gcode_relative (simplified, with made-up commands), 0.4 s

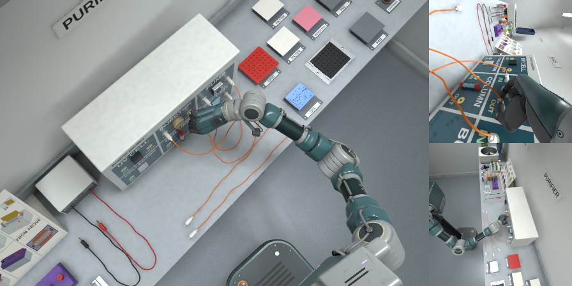R 671 -95 198, 73 11 -68, -8 99 8, 2, tips 15 35 107, 18 58 110, 6 45 63, -10 43 56, -22 42 51. Base. Camera 292 161 1483, 20 -19 -96, -66 -76 1

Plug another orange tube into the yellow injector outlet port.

G91 G1 X4.4 Y-0.2 Z0.0 A0.1 B0.4 C0.3 S0.0
